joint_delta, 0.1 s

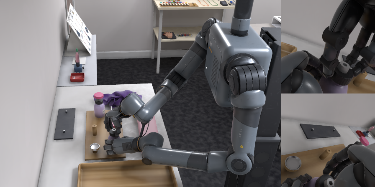R joints 31 5 -56 86 -7 -110 107, 521 -5 111, 1 -1 -100, 63 -78 1, 36, tips 17 20 124, 26 72 125, 6 74 125, -14 43 56. L joints -8 13 -22 93 -159 16 -123, 518 -2 54, 36 -77 -53, -91 -42 -1, 46, tips 17 -15 124, 26 -77 125, 6 -79 124, -15 -73 121. Torso joints 754. Base. Camera 439 1154 1002, -2 -86 -51, -100 1 2

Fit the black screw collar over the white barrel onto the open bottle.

R500516496531503506468503t500498500i500501500m500501500r500499501 L501499500495498502500485t503467491i499518497m500510498r500503499 B500500500
